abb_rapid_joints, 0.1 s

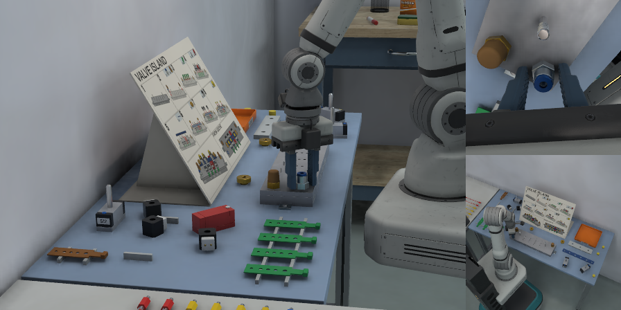R joints -34 4 145 0 31 76, 301 160 46, 0 0 -100, -67 -74 0, 34. Torso joints 399. Camera -178 1516 566, 40 -86 -31, -91 -41 -2
MoveAbsJ [-33.7,3.7,145.0,-0.5,31.2,76.2], vmax, fine, tool0;
g_MoveTo 34.2;
Set_torso [399.3];

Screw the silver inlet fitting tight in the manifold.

MoveAbsJ [-33.8,4.0,144.6,-0.6,31.8,45.4], vmax, fine, tool0;
